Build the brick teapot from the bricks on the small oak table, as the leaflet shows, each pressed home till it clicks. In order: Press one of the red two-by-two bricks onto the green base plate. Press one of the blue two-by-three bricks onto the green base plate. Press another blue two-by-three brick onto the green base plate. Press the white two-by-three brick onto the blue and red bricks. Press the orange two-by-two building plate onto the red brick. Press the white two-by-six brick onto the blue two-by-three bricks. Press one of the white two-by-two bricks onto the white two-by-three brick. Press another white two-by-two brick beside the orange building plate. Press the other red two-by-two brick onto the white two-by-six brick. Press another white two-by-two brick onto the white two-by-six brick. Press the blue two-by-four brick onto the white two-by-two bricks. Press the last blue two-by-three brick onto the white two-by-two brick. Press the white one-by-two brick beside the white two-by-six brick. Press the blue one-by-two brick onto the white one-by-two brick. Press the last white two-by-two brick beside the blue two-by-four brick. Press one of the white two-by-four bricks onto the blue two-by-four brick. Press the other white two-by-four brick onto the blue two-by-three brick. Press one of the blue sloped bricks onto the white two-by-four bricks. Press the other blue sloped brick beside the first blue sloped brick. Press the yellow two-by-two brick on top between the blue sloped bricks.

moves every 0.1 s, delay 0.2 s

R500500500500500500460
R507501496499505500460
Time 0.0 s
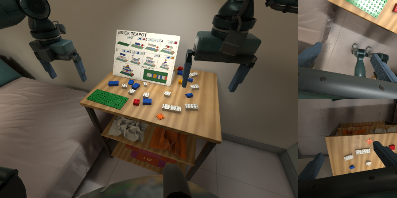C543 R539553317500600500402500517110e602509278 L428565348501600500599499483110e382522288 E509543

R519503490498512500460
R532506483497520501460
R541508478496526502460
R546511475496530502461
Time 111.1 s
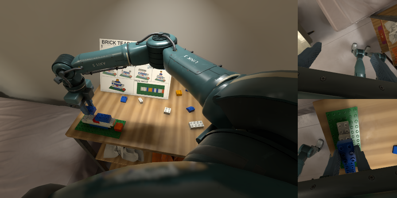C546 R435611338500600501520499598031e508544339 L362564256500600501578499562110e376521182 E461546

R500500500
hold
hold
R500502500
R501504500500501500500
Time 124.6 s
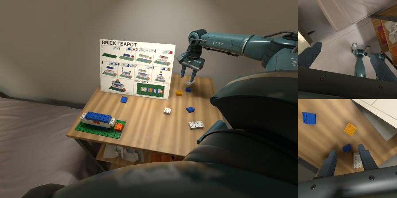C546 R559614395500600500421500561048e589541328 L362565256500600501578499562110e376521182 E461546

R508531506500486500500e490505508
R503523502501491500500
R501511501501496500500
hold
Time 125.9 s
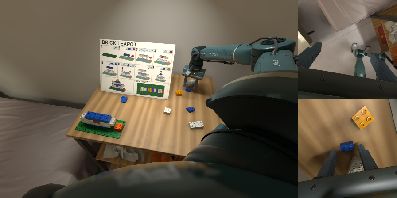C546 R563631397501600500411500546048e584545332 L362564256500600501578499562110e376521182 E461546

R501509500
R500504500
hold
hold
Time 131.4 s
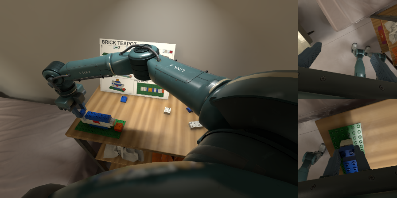C546 R424617340500600500522499598031e497549332 L362564256500600501578499562110e376521182 E461546

hold
hold
R500504500
R501506500499500499500
R501506500
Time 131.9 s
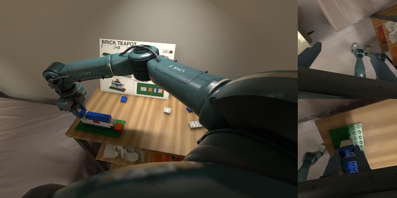C546 R424618340500600500522500598031e497549332 L362564256500600501578499562110e376521182 E461546

hold
hold
R501502500
R500501500500500500512
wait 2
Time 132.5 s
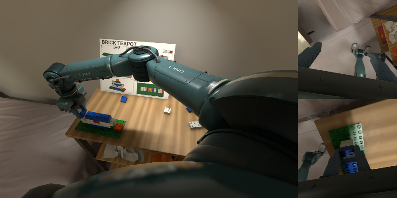C546 R424618340501600500522500598031e496549332 L362564256500600501578499562110e376521182 E461546

hold
R500497500
R502487501500501500500
R508478502
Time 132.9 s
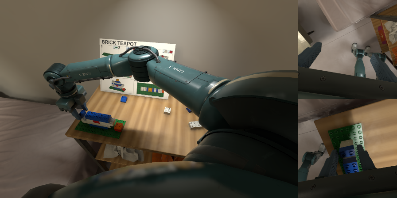C546 R424618340501600500522500598043e496549332 L362564256500600501578499562110e376521182 E461546

R525478504500501500500e526483518
R542483507500501500505
R551490509500502500500
R554494509
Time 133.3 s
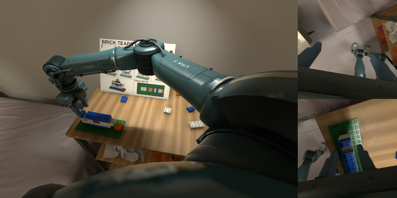C546 R431610341501600500524499597043e508543339 L362564256500600501578499562110e376521182 E461546

R554497509500501500500
R554498509500502500500
R554499509
R554501509499501499500
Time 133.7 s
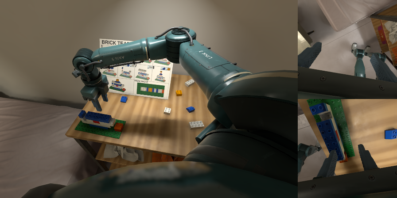C546 R458607345500600501526499596048e532541346 L362564256500600501578499562110e376521182 E461546

R554502509499501499500
R554503509
R553504509500501500500
R553506509500502500500
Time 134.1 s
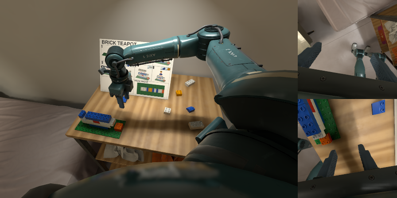C546 R482608349500600500528500596048e555541345 L362564256500600501578499562110e376521182 E461546

R553507510500502499500
R552509509
R551514509500501500500
R549518509500502500500
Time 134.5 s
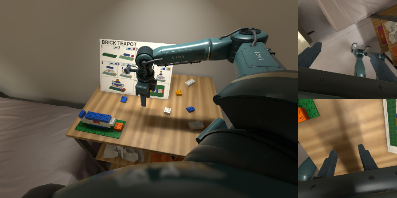C546 R505611353500600500530500595048e577541337 L362564256500600501578499562110e376521182 E461546

R540523507
R530527505500501500500
R517525503500501500500
R507520501
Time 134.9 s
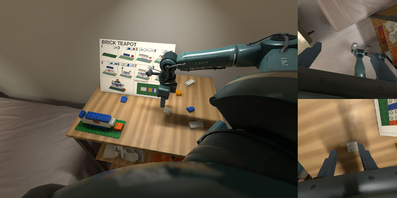C546 R522619355500600500531500595048e589542329 L362564256500600501578499562110e376521182 E461546

R502512500
hold
hold
hold
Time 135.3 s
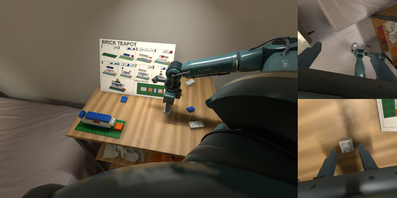C546 R525627356500600500532500595048e589543329 L362564256500600501578499562110e376521182 E461546

hold
R499500500
hold
R499500501
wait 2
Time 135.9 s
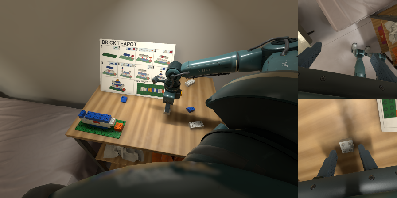C546 R525627356500600500532500595048e589543329 L362564256500600501578499562110e376521182 E461546

hold
R500506499500501500500
R499512498
R499514498
